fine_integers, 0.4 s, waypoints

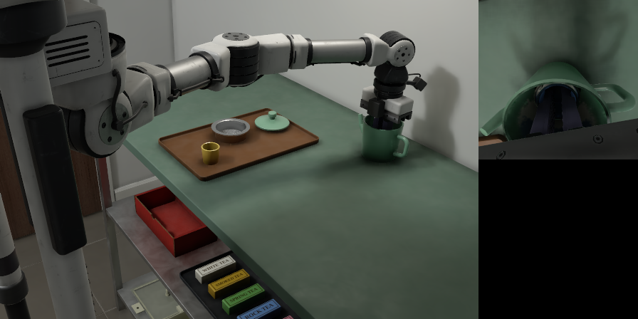R 927 -62 37, 0 1 -100, -9 -100 -1, 11. Base. Camera -69 -677 628, 58 65 -50, 75 -66 1
92673,-6239,3720,-31309,1464,-16,1097,0,0,0

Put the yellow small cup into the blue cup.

92670,-6238,3723,-31308,1459,-14,32,2,0,0
